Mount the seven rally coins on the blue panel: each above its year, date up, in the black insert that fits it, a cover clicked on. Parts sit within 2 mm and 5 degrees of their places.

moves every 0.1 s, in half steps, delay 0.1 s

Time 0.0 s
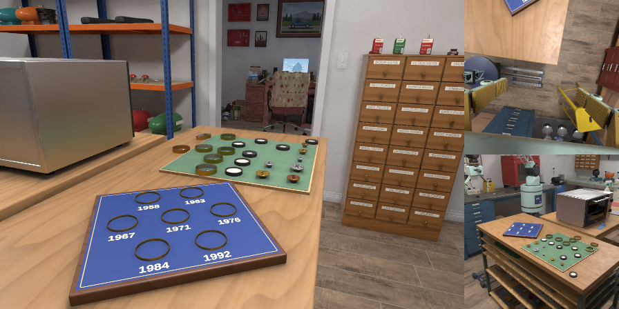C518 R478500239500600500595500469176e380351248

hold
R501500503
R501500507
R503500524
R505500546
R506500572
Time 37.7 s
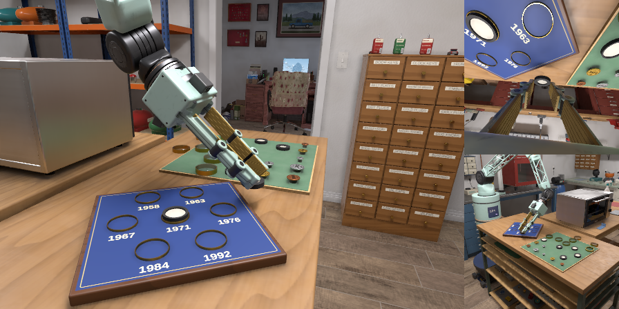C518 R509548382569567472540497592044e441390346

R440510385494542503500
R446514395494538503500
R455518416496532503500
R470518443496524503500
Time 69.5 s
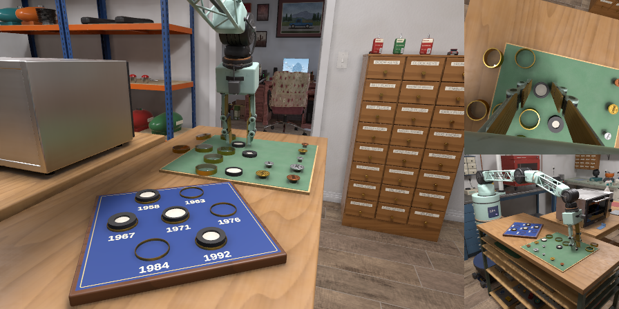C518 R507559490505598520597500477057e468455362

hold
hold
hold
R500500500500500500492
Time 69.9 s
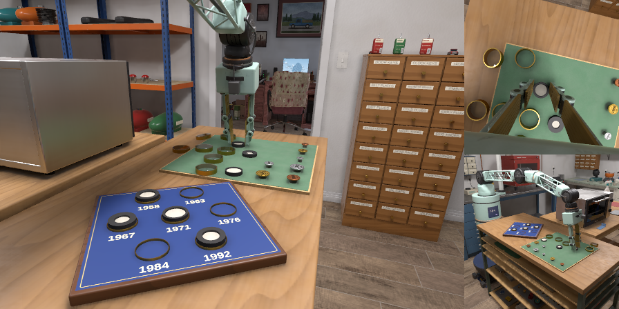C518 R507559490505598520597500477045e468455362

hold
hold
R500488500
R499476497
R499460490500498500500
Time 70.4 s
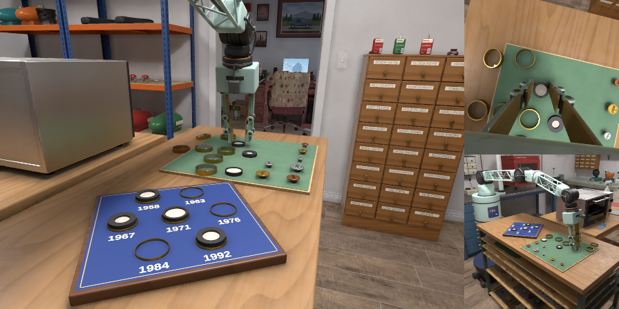C518 R507558490505598520597500477045e468455362

R496454482500496500500
R491460463499490502500
R486470447499486502500
R484480434497484501500
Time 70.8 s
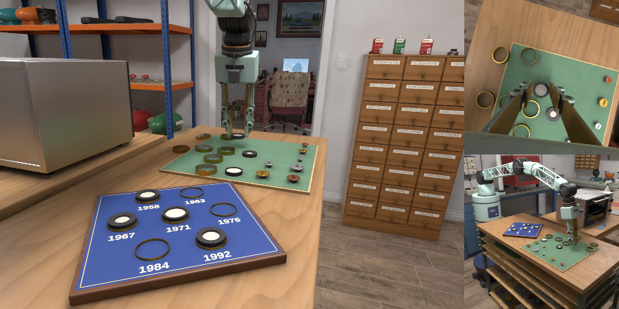C518 R506551485504598521598500482045e468439359

R480486420497480501500
R478496411495478502500
R475500400496474503500
R470500388495470502500
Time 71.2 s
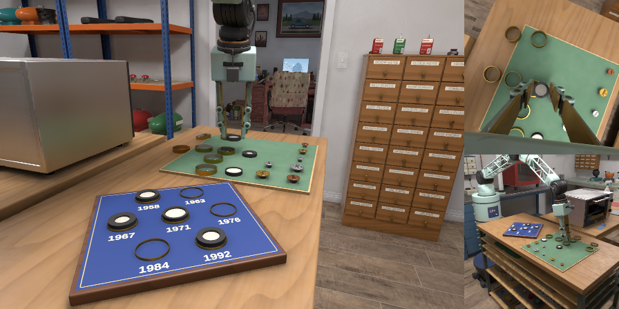C518 R502548468502597523600499496045e467413351

R468500375495468502500
R466500370495468502500
R465500367492466502500
R465500367492464502500
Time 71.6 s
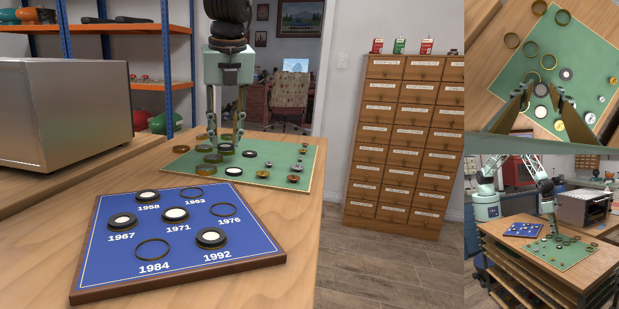C518 R494548439497597524598497522045e467387337

R465500367491464504500
R465502369493464505500
R466502370494464503500
R467502368495464502500
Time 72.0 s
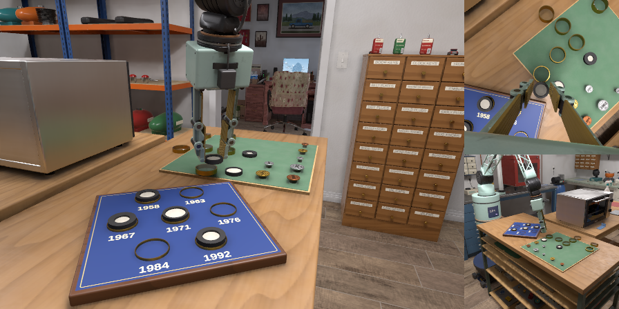C518 R488548415492597522590498542045e467376329

R465502369494466503500
R463502368494466503500
R465502369492464502500
R466502370494464503500
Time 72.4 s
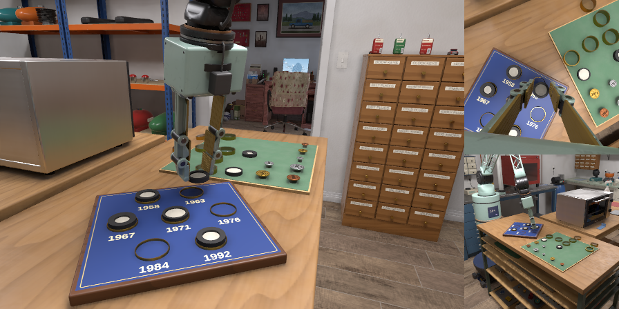C518 R482548388488597519578497563045e468365319

R464502371494464503500
R464506371495464502500
R467510377495466502500
R469516390495470502500
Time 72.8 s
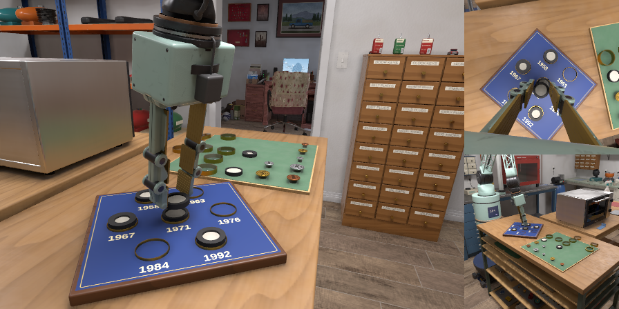C518 R474549358485598514558497582045e469355309

R474520410494476503500
R481520439495482504500
R489518466496490503500
R495516488
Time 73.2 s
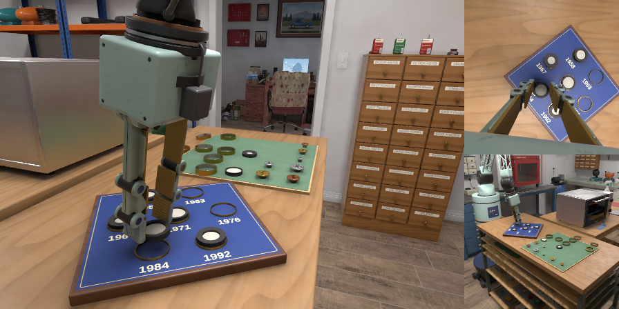C518 R471552344482598511547499588045e471355307

R498510499497498501500
hold
hold
hold
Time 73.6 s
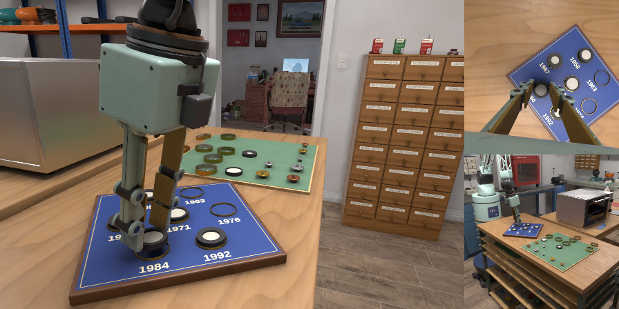C518 R470553343481598509546500589045e472356309

hold
hold
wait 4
R500506500
R500512500
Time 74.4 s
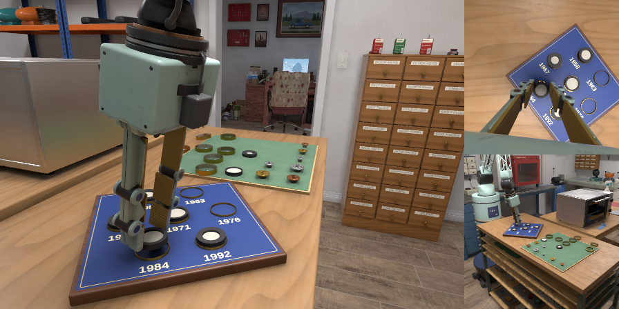C518 R470554343481598509546500589045e472357309

R500516500
R500514500
R500510500
R500506500
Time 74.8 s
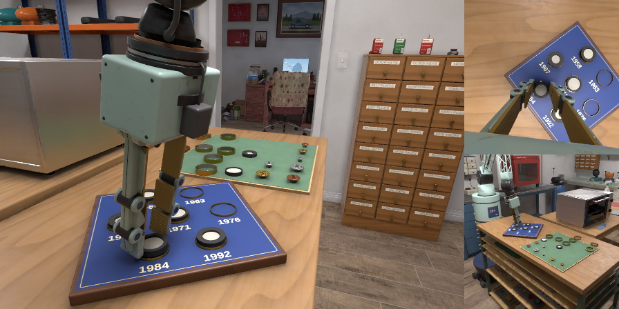C518 R470556343481598509546500589045e473359311

R500504500
hold
hold
R500500500500500500510
R500500500500500500508
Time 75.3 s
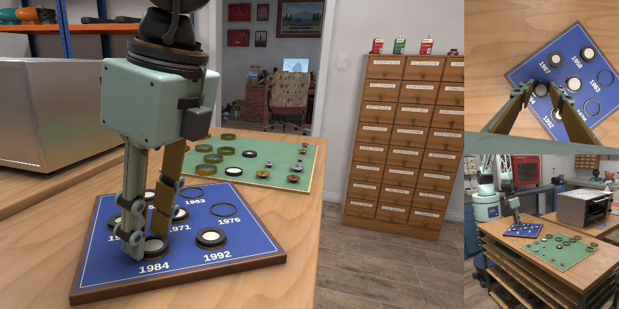C518 R470557343481598509546500589045e474359311

hold
hold
hold
hold
R500492500
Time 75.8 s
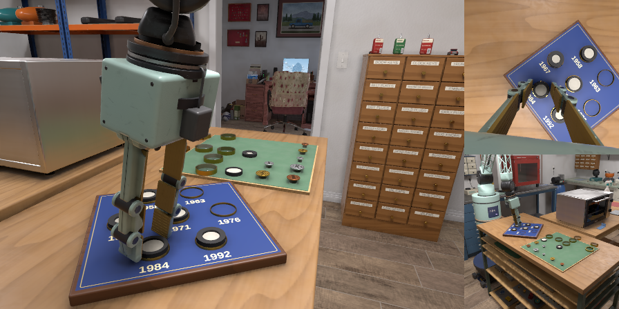C518 R470557343481598509546500589053e474359311

R500482500
R503470506
R507466520501500498504
R515468543499500497500
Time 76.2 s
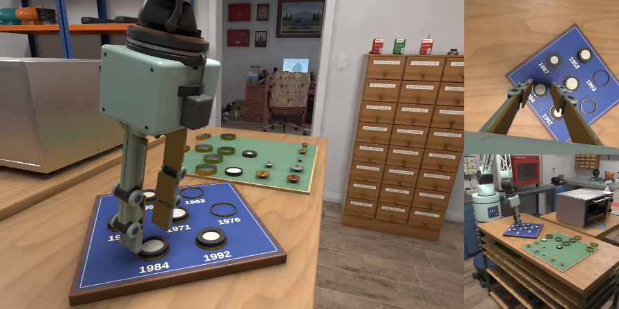C518 R471553344482598510546500589053e472357309

R524476565497502496500
R535488590497502494500
R543496605497502494500
R546500616498502492500
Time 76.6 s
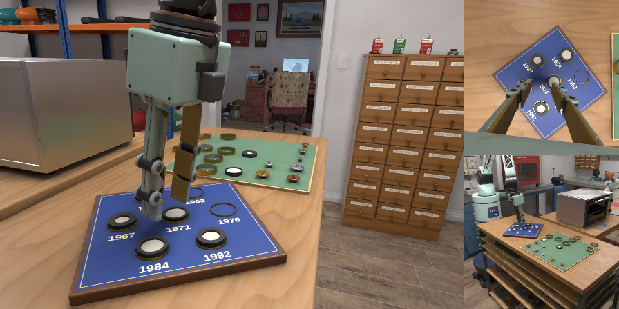C518 R476548358485599508546500589057e469356309

R546502621498504492500
R544500620499504490500
R546502621499504490500
R544502620500502491500
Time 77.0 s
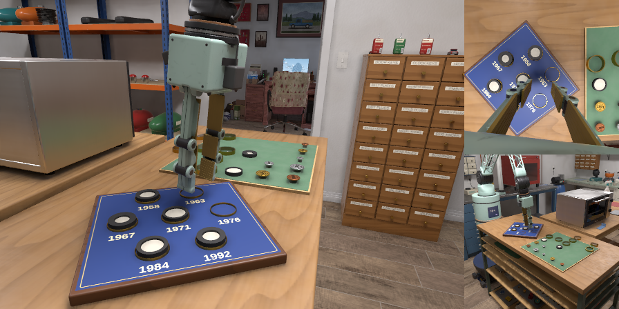C518 R487548386490599503548502587057e469367322

R546502621500502491500
R546504621501504489500
R542508619501504489500
R537512607503502490500
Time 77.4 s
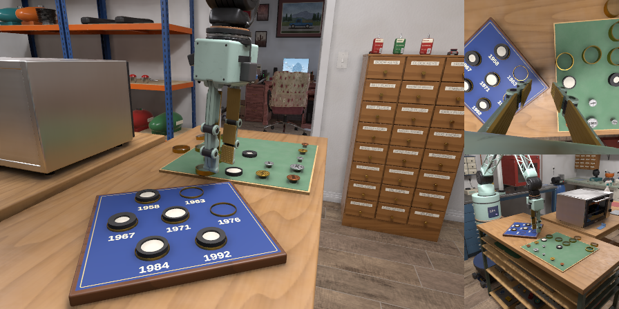C518 R496549410496600499550503586057e469381333

R534516592502502492500
R525516566
R516516545505500496500
R506512522
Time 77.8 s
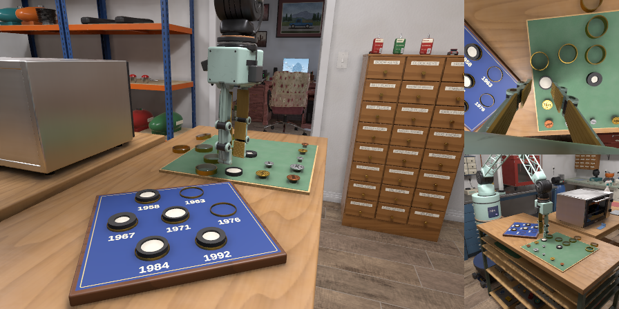C518 R502551425499600498551502586057e470393340

R501510507
hold
hold
hold
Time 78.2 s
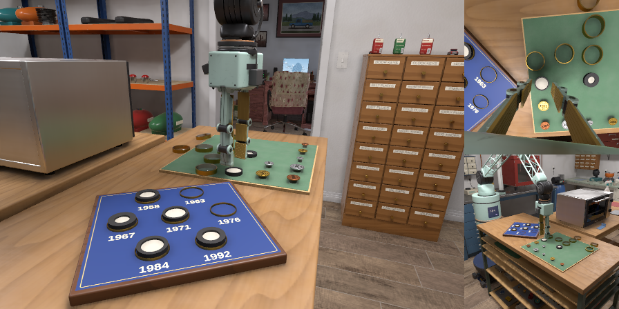C518 R502553426500600500551500586057e470394341

hold
hold
R500500500
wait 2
R500508500
R500518500
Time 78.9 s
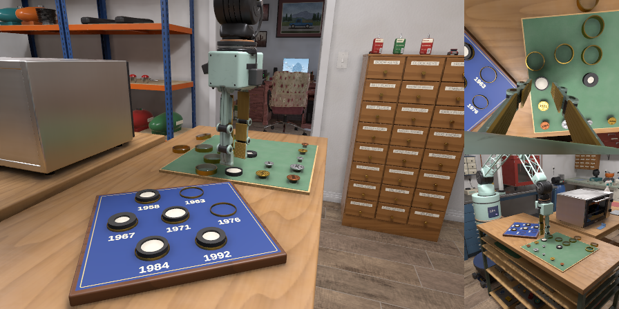C518 R502553426500600500551500586057e470393340

R500528500
R500528500
R500522500
R500518500
